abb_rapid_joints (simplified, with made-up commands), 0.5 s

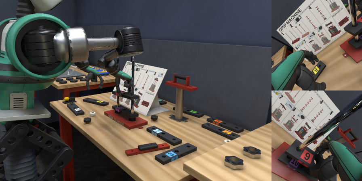R joints 101 8 -108 92 52 -76 92, 518 71 151, 4 -9 -99, 100 2 4, 43, tips 14 20 124, 23 78 125, 7 78 125, -10 43 56, -22 42 50. L joints 108 86 -118 124 51 -49 54, 462 322 140, 0 0 -100, -100 -1 0, 64, tips 15 -7 124, 24 -86 125, 6 -87 125, -10 -40 66, -21 -39 59. Torso joints 250. Base. Camera -137 -938 483, 57 78 -25, 81 -58 2
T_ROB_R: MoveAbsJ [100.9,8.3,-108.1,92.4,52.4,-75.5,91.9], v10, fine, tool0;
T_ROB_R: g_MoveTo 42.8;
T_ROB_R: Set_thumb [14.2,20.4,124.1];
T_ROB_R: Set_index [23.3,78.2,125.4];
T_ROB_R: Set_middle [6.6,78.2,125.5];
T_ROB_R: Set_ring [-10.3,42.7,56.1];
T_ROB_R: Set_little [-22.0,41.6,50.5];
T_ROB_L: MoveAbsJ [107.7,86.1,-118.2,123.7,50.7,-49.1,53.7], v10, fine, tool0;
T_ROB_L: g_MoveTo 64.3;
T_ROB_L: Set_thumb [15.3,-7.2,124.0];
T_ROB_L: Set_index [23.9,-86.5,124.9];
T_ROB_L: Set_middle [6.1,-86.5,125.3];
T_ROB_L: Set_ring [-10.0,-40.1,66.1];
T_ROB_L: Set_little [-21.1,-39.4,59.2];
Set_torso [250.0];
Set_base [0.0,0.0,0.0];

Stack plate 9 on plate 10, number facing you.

T_ROB_R: MoveAbsJ [94.2,5.4,-113.2,87.8,45.5,-71.7,96.2], v150, fine, tool0;
T_ROB_R: g_MoveTo 28.3;
T_ROB_R: Set_thumb [18.2,53.4,113.1];
T_ROB_R: Set_index [22.5,59.5,122.2];
T_ROB_R: Set_middle [5.3,59.8,119.9];
T_ROB_R: Set_ring [-10.5,43.0,56.0];
T_ROB_R: Set_little [-21.4,41.2,50.7];
T_ROB_L: MoveAbsJ [107.7,86.4,-118.2,124.0,50.5,-49.2,53.7], v10, fine, tool0;
T_ROB_L: g_MoveTo 64.4;
T_ROB_L: Set_thumb [15.5,-6.5,124.0];
T_ROB_L: Set_index [24.0,-86.3,124.9];
T_ROB_L: Set_ring [-10.0,-40.1,65.9];
T_ROB_L: Set_little [-20.9,-39.5,59.2];
